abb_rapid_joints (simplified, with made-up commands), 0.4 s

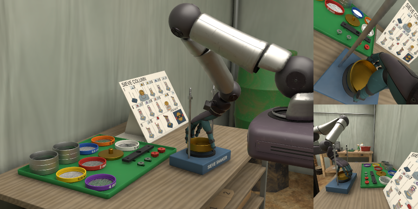R joints -6 65 -52 120 -53 -58 59, 429 -215 83, -3 1 -100, 98 -17 -3, 96, tips 15 -11 123, 22 99 125, 4 100 125, -13 96 121, -28 91 109. Torso joints 776. Base. Camera -113 1058 551, 48 -84 -23, -87 -50 0
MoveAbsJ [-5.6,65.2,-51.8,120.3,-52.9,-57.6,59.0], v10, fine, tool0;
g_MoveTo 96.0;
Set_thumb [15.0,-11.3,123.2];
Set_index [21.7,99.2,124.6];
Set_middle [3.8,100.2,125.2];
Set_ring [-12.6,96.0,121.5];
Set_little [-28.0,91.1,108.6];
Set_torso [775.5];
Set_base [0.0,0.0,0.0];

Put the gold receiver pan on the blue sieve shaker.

MoveAbsJ [-5.4,66.0,-51.2,120.4,-51.3,-58.1,57.8], v10, fine, tool0;
g_MoveTo 81.0;
Set_thumb [14.9,40.7,124.3];
Set_index [20.6,68.5,124.8];
Set_middle [4.6,82.0,124.4];
Set_ring [-11.6,89.1,122.5];
Set_little [-28.0,91.0,108.6];
Set_base [-0.1,0.1,0.0];
